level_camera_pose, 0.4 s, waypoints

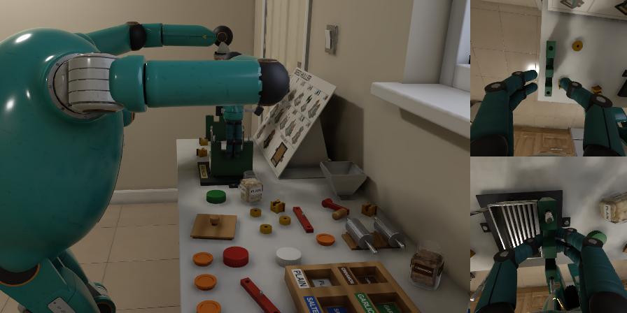R -2 380 1183, -1 100 -5, 13 -5 -99, 9, tips 0 -13 144, 12 13 146, -12 13 146. L -42 330 1583, 0 100 0, 18 1 -98, 35, tips 0 27 146, 12 -26 147, -12 -26 147. Base. Camera 1284, 1 32 95, 100 -2 0
R499595546499600495513495401009t500500500i500500500m500500500 L489583646500600500518501402035t500500500i500500500m500500500 B500500500

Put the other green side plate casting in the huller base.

R500597546499600494513494401000t500528484i500475487m500476489 L489582646500600500518501402036
